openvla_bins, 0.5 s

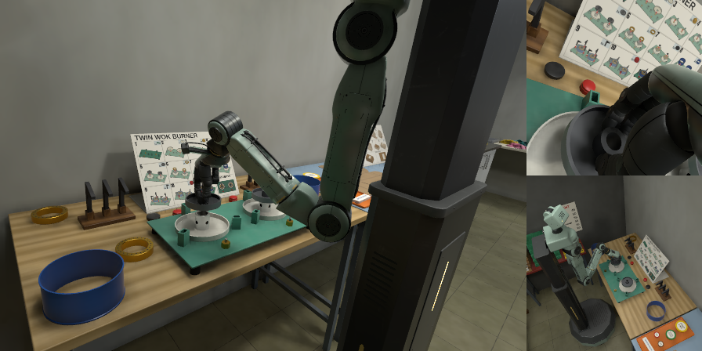R -183 62 920, -10 95 28, -38 -30 88, 26, tips 19 32 148, 31 78 150, 7 77 150, -14 52 67. Base. Camera 503, 10 -95 -30

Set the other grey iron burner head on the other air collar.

127 140 132 130 128 127 25 128 128 128 128 128 128 128 128 128 128 128 128 128 128 128
